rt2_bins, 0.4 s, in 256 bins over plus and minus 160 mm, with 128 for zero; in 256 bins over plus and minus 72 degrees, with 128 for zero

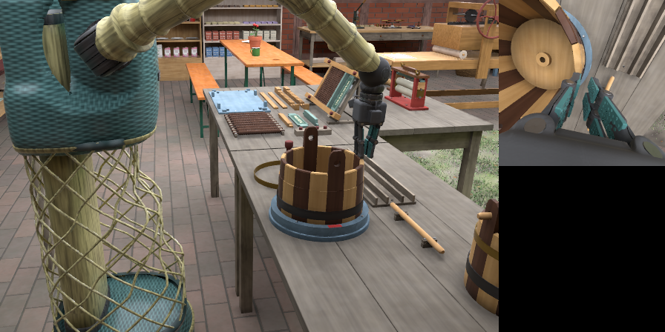R 809 -344 209, -4 0 -100, 100 8 -4, 16. Base. Camera 329 -1619 666, 10 93 -36, 99 -11 1

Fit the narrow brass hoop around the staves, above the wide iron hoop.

0 128 130 135 128 128 128 219 128 128 128
